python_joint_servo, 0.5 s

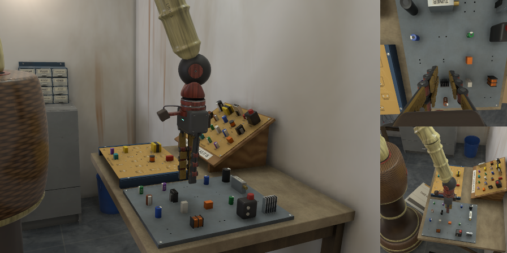R joints 38 33 43 82 1 22 -21, 462 -336 71, 0 1 -100, -31 -95 -1, 25. Torso joints 413. Camera -152 -984 412, 67 71 -23, 73 -68 4
arm.servo_j([0.668, 0.571, 0.749, 1.431, 0.024, 0.392, -0.370])
arm.gripper.move(0.025)
torso.move(0.413)

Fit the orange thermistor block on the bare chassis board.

arm.servo_j([0.763, 0.700, 0.698, 1.293, -0.003, 0.443, -0.441])
